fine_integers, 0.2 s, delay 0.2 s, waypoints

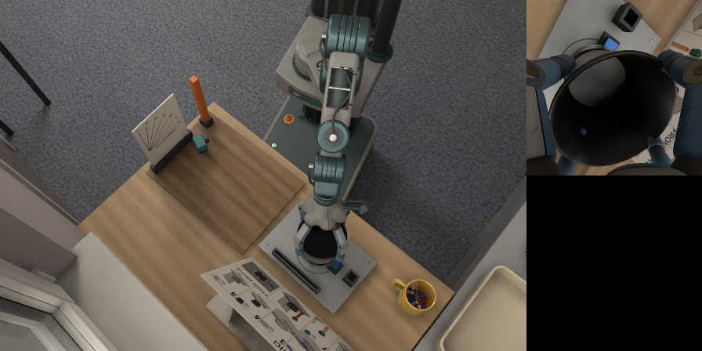R 593 254 163, 32 12 -94, 86 -45 23, 119, tips 0 -68 157, 74 0 158, 0 70 158, -65 0 158. Base. Camera 967 345 1405, -34 -23 -91, -46 89 -5
59297,25403,16315,25707,16051,5223,11940,0,-6848,15746,7413,0,15794,0,6992,15798,-6481,0,15771,0,0,0

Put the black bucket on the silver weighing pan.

59297,25403,14515,25715,16048,5225,10446,0,-5370,15755,4912,-200,15895,-200,4792,15798,-3982,-200,15571,22,-1,0
